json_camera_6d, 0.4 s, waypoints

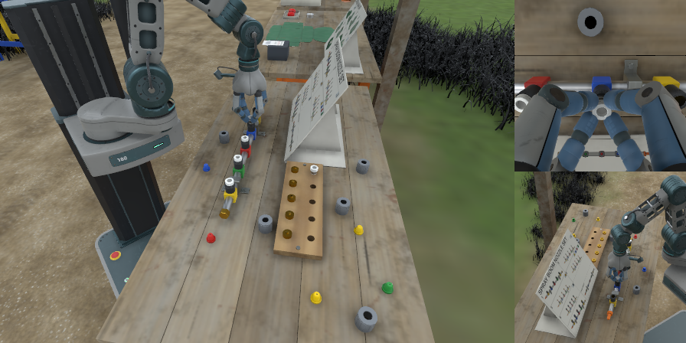R -22 -183 964, 1 76 65, 82 -38 43, 17, tips 0 -16 157, 19 0 156, 0 20 157, -17 0 157. Base. Camera 588, -2 -76 -65
{"arm": {"position": [-0.022, -0.183, 0.964], "rotation": [-0.574, -0.523, 0.630, 0.818, -0.381, 0.430], "gripper": 0.017, "thumb": [0.000, -0.016, 0.157], "index": [0.019, 0.000, 0.156], "middle": [0.000, 0.020, 0.157], "ring": [-0.017, 0.000, 0.157]}, "base": [0.000, 0.000, 0.000]}

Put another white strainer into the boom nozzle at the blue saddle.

{"arm": {"position": [-0.022, -0.171, 0.974], "rotation": [-0.574, -0.522, 0.630, 0.819, -0.381, 0.430], "gripper": 0.002, "thumb": [0.000, -0.007, 0.152], "index": [0.005, 0.002, 0.149], "middle": [0.001, 0.003, 0.148], "ring": [-0.004, 0.003, 0.150]}, "base": [0.000, 0.000, 0.000]}
